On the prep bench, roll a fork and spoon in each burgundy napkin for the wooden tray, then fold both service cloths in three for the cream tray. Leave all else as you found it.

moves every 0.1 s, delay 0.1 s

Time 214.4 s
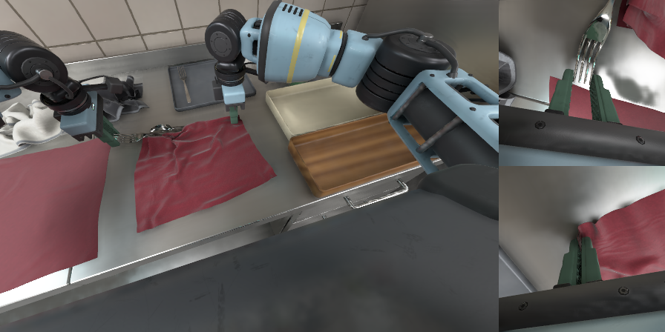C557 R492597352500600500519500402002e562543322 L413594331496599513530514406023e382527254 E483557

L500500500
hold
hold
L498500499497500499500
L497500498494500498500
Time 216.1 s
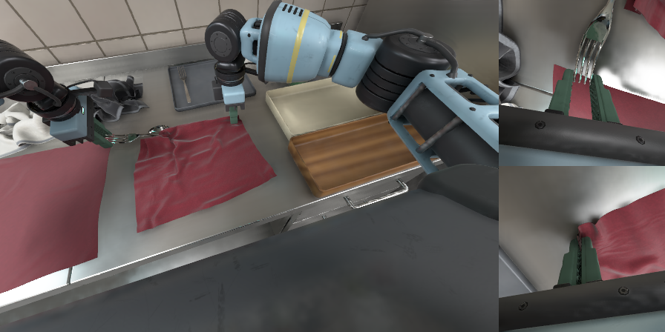C557 R491597352500600500519500402003e562543322 L409593330494598521530522407023e378528249 E483557

L495500498495500499500
L497500498494500498500
L498500499495500499500
hold
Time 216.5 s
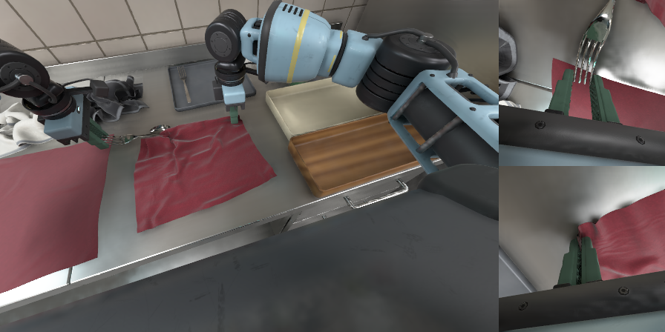C557 R492597352500600500519500402002e562543322 L406593328496599515530516406023e378528250 E483557

hold
hold
L498500499497500499500
L497500498494500498500e504498506
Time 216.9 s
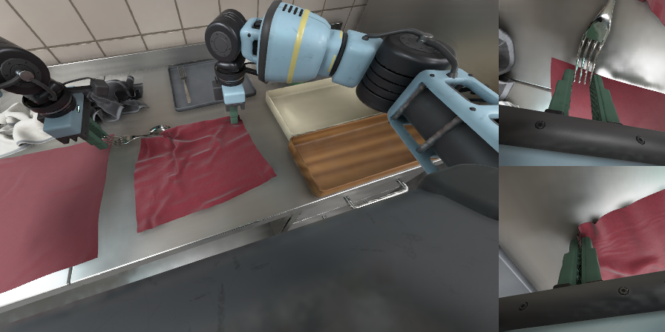C557 R492597352500600500519500402002e562543322 L406593329496599513530514406023e379528251 E483557

L497500499494500498500
L496500499496501499500
L496501498499501500500
L495500498503500501500
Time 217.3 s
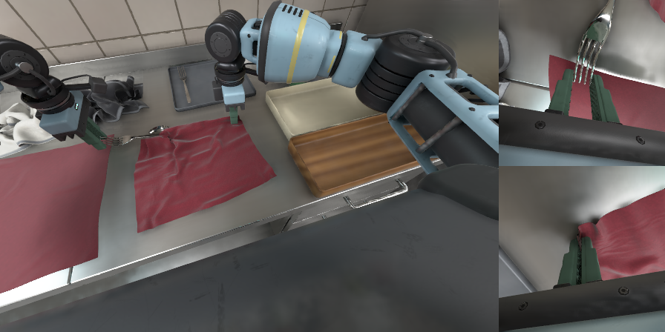C557 R492597352500600500519500402002e562543322 L405594328498600505530506405023e381528253 E483557

L495499499505500502500
L494499499507500503500
L494500499508500503500
L495500499507500503500
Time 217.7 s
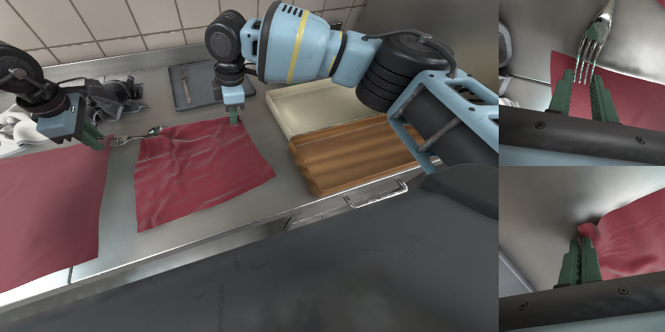C557 R491597352499600500519500402002e562543322 L403594328496599512530513405023e378528249 E483557

L494500499505500502500
L494500499504500502500
L493500498501500501500
L495500498498500500500
